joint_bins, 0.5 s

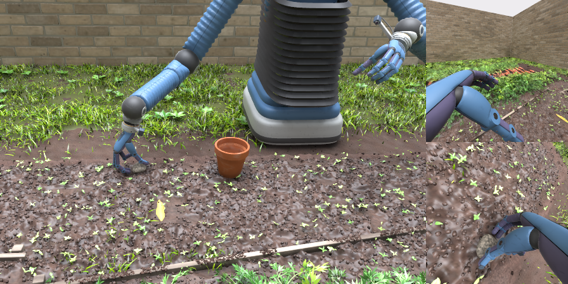R joints 25 31 21 81 19 -82 62, 562 -735 96, -4 39 -92, 11 -91 -40, 61, tips 15 2 143, 23 78 141, 6 78 141, -9 32 71. L joints 62 34 -41 118 -143 47 -115, 770 -5 527, 12 -75 -65, -96 7 -25, 116, tips 15 27 139, 23 -111 142, 6 -111 142, -11 -112 137. Torso joints 19. Camera 1914 -560 896, -89 8 -46, 8 100 2

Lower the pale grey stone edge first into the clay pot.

128 129 129 131 128 125 129 116 128 132 129 129 123 128 128 123 128 128 128 128 128 128 128 128 128 128 128 255 128 128 128 128 128 128 128 128 128 128 128 128 128
